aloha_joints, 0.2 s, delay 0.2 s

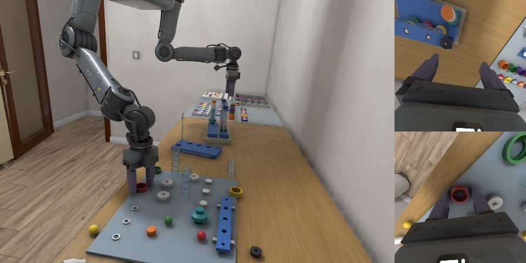R joints -16 11 15 76 -29 -60 35, 273 -386 27, 0 0 -100, 36 93 0, 52. L joints -14 -6 25 112 3 -97 -4, 310 386 222, 0 0 -100, -42 91 0, 94. Torso joints 710. Base. Camera 673 -934 428, -36 88 -31, 92 40 6
[-0.244, -0.106, 0.438, 1.959, 0.056, -1.694, -0.069, 1.00, -0.274, 0.189, 0.253, 1.328, -0.501, -1.043, 0.608, 0.56, 0.710, 0.000, 0.000, 0.000]

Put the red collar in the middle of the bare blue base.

[-0.244, -0.106, 0.438, 1.959, 0.056, -1.694, -0.069, 1.00, -0.270, 0.192, 0.247, 1.313, -0.491, -1.030, 0.603, 0.56, 0.710, 0.000, 0.000, 0.000]
